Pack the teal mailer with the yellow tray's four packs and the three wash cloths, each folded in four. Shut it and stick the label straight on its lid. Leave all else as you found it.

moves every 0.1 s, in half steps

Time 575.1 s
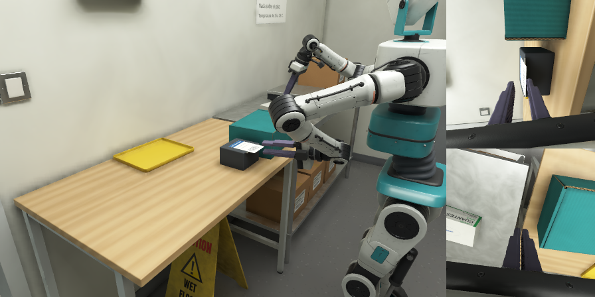C523 R577592632468593519449500414003e663567631 L539614524413509549514599506024e546564459

L496520501492516522500e506516485
L494512505494512518500e504510486
L495506504496508511500e503504488
hold
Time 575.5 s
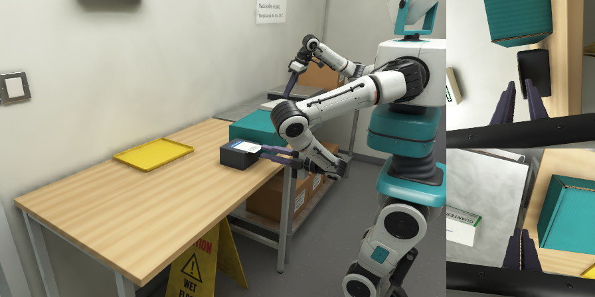C523 R577592632468593519449500414003e663567631 L538617524418500557500600500021e547566456

hold
hold
hold
L497500503
L491500505500500500496e502502490
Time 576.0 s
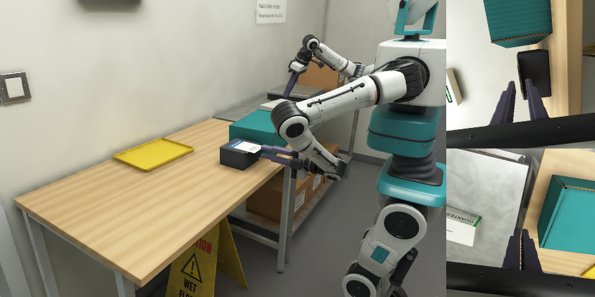C523 R577592632468593519449500414003e663567631 L538617524418500557500600500021e547566456

L486498508e503502482
L483498511498500501493e502500483
L482498512e502500486
L483500511e501500489
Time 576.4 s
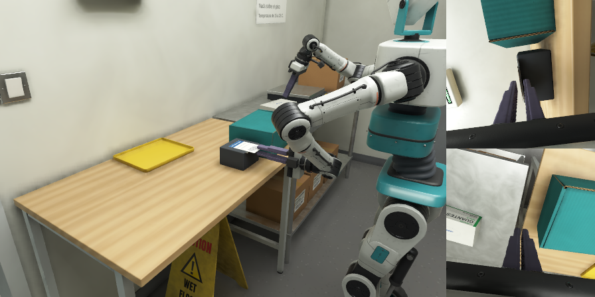C523 R577592632468593519449500414003e663567631 L535617527418500557499600500014e548566453

L486500508e501498489
L489498506e503500488
L495500504
hold
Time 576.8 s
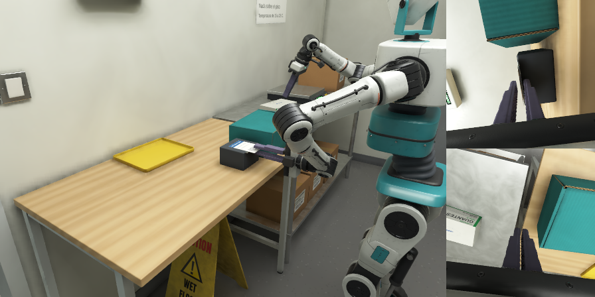C523 R577592632468593519449500414003e663567631 L532617528418499557499600500014e548566451

hold
hold
L500500500502500499486
hold
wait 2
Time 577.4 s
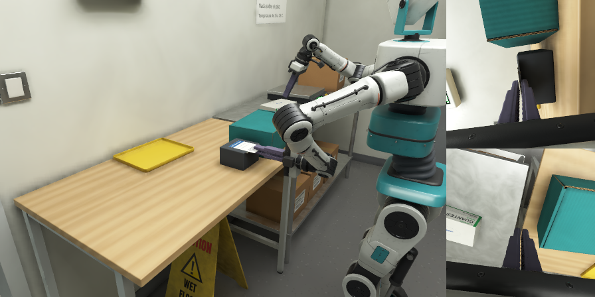C523 R577592632468593519449500414003e663567631 L532617528418499557500600501000e548567451

hold
hold
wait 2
L500500500499500498500
L500498500e503502485
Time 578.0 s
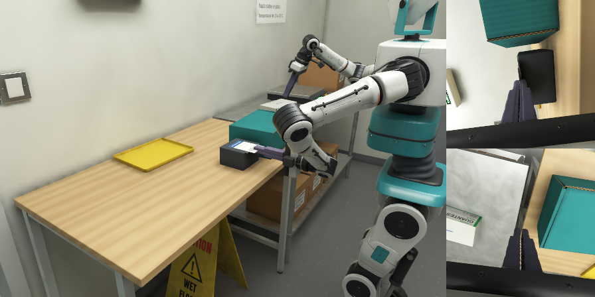C523 R577592632468593519449500414003e663567631 L532617528418500557500600500000e548566451

L502496499e507506479
L502492499e505504483
L502492499e504502486
L502492499e506504485
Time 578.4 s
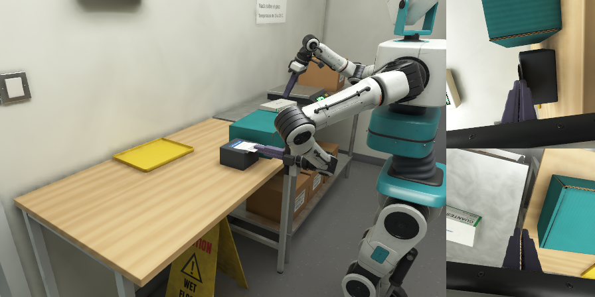C523 R577592632468593519449500414003e663567631 L532615528418500557500600500000e549567447

L503492497e506504485
L503492497e506506485
L500494500e506506485
L500496500e506504488
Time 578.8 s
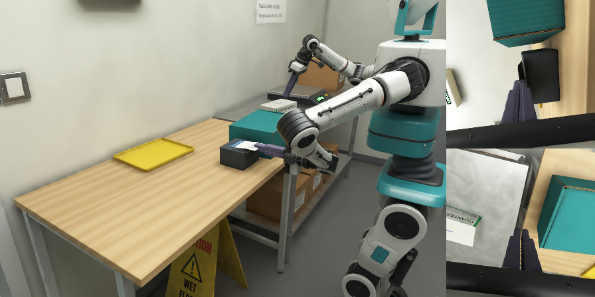C523 R577592632468593519449500414003e663567631 L533614528418500557500600500000e550568443

hold
hold
hold
hold
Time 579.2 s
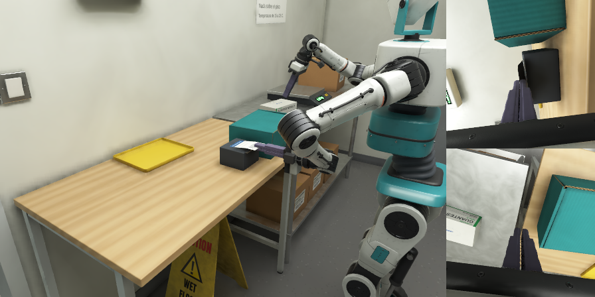C523 R577592632468593519449500414003e663567631 L533614528418500557500600500000e551568443

L500492500
L500480500e505498483
L498468501e507496471
L500462503e509494467
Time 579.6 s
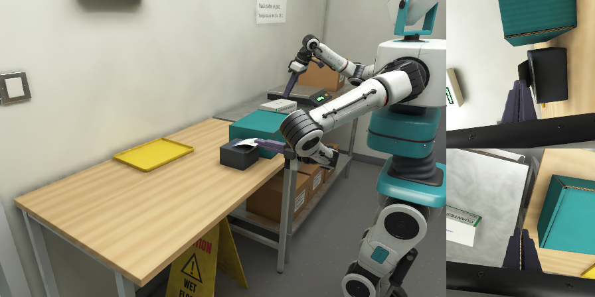C523 R577592632468593519449500414003e663567631 L533610528418500557500600500000e551568439

L495460507e509492473
L489462512e502488483
L487462513
L490462516
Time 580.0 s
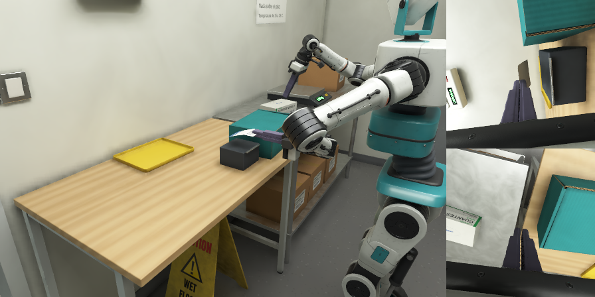C523 R577592632468593519449500414003e663567631 L530600530418500557500600500000e552565435

R500500500 L489464519
L492468522
L495474519
L496482514
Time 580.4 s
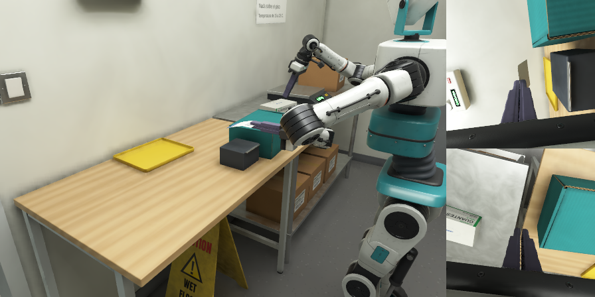C523 R577592632468593519449500414003e663567631 L529594535418500557500600500000e551563436

L498490507
hold
hold
R492500496500500500504 L507500512
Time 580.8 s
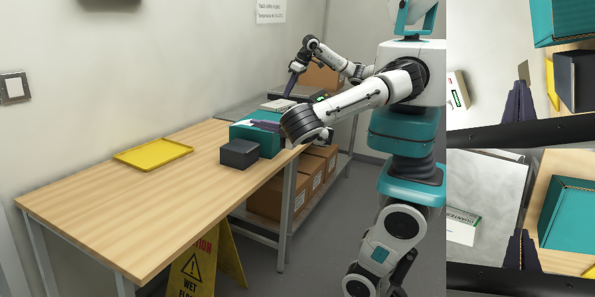C523 R577592632468593519449500414003e663567631 L529593535418500557500600500000e551562437

R481498492500500500506e487486500 L514500524
R469498487e480476501 L523500538500498500500e488516558
R462496482500500500508e473474496 L529498549499496498500
R461496480e467478491 L531498552499496498500
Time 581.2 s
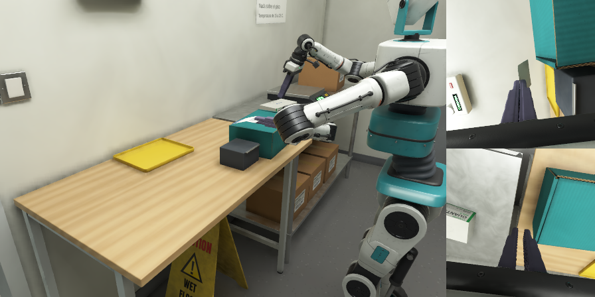C523 R570591629468593519448500414011e658563631 L534592545417501555501600500000e548566448

R462496482500500500503e466488486 L531500552499496498500
R462498479 L531500552
R462498479501500502503 L529500556499498498500
R464500475 L528502554
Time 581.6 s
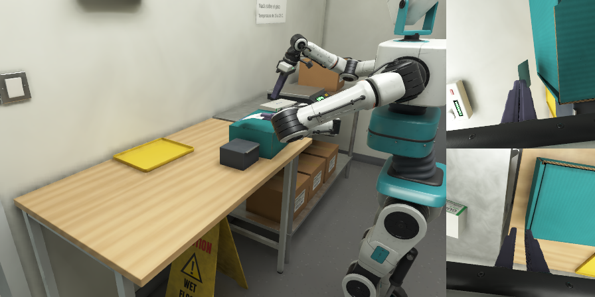C523 R562591624468593520448500414017e650560627 L541593557416502554502600499000e549572464

R464500475500500500504 L528504554499498498500
R464500475 L527504556499498498500e514516566
R466500473500498503503 L527504556497498497500e516512564
R467500475 L527502556e519510562
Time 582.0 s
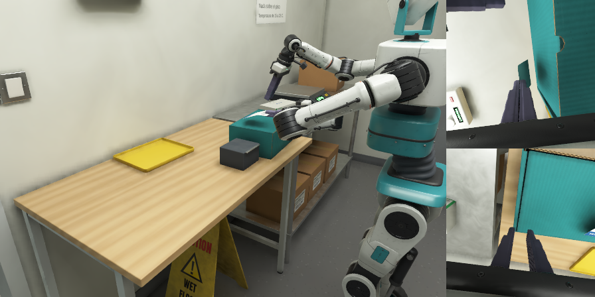C523 R554591618468593519449500414024e643559623 L547593569415504552503600498000e553576479

R467500475500500500507 L528504554499500498500
R462502469 L528508554500500497500
R460506466500500500504 L527514553499500496500
R466506471 L521514542497500497500
